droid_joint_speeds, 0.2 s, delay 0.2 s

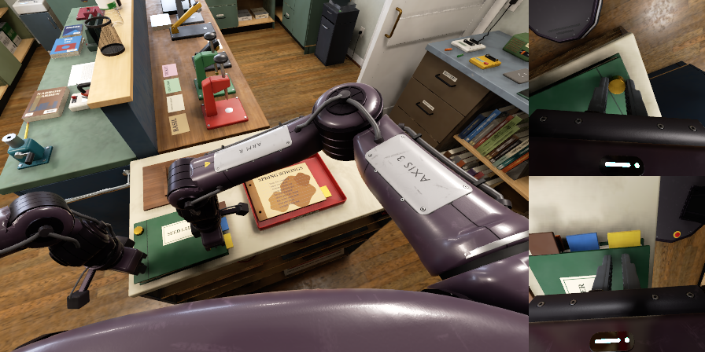R joints 87 -10 -112 87 -68 -2 84, 347 109 46, 0 0 -100, -97 -23 0, 13. L joints 85 85 -113 132 -68 -19 117, 282 315 60, 0 0 -100, 27 96 0, 23. Torso joints 819. Base. Head -6 55. Camera 126 -4 659, 57 -6 -82, -10 -100 0

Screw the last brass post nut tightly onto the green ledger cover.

[0.00, -0.01, 0.00, -0.01, 0.00, 0.01, -0.01, 0.88, -0.02, -0.01, -0.01, -0.01, 0.04, -0.03, -0.02, 0.89, -0.002, 0.000, 0.000, 0.00, 0.00, 0.00]
